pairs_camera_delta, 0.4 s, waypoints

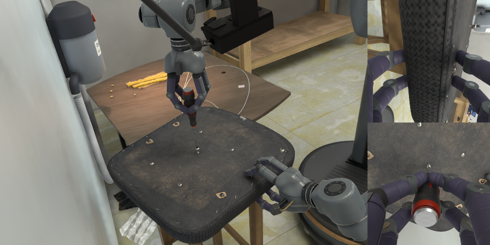R 21 -51 986, 13 83 54, 94 6 -33, 0, tips 23 -10 175, 22 8 174, -22 7 174, -22 -9 174. L 220 177 979, -49 2 87, -38 -90 -20, 63, tips 22 46 175, 22 -37 175, -22 -36 175, -22 46 175. Camera 873, -14 -83 -54

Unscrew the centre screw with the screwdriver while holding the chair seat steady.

R: position x=+0 y=+2 z=+1 rotation rx=-6.3 ry=-39.1 rz=-25.4 thumb thumb_x=-2 thumb_y=+9 thumb_z=-4 index index_x=+0 index_y=-16 index_z=-8 middle middle_x=+0 middle_y=-14 middle_z=-7 ring ring_x=+0 ring_y=+18 ring_z=-9 | L: position x=+0 y=+1 z=+1 rotation rx=-1.1 ry=+0.7 rz=-0.2 grip=-14 thumb thumb_x=+0 thumb_y=-31 thumb_z=-8 index index_x=+0 index_y=+42 index_z=-16 middle middle_x=+0 middle_y=+43 middle_z=-18 ring ring_x=+0 ring_y=-49 ring_z=-15
